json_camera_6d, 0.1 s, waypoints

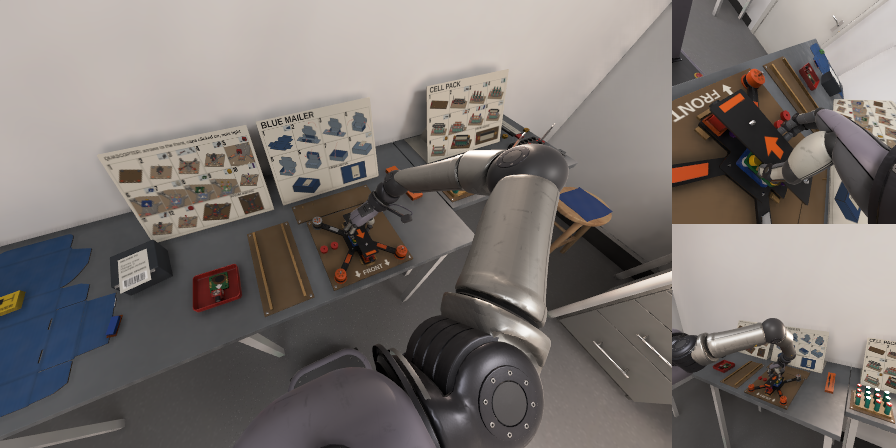R 74 26 716, -2 55 84, -93 30 -21, 44, tips 12 8 104, 20 65 106, 5 65 105, -9 35 49. Base. Head -22 55. Camera 665, 0 -57 -82
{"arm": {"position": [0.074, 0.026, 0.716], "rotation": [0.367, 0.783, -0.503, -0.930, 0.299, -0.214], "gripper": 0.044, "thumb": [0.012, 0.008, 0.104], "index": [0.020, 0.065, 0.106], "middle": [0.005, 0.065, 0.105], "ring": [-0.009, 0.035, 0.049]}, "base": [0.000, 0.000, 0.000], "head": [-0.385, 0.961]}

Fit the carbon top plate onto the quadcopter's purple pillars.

{"arm": {"position": [0.074, 0.028, 0.719], "rotation": [0.367, 0.783, -0.502, -0.930, 0.299, -0.214], "gripper": 0.030, "thumb": [0.013, 0.015, 0.104], "index": [0.020, 0.061, 0.105], "middle": [0.005, 0.062, 0.105], "ring": [-0.009, 0.034, 0.050]}, "base": [-0.001, 0.000, 0.000], "head": [-0.381, 0.961]}
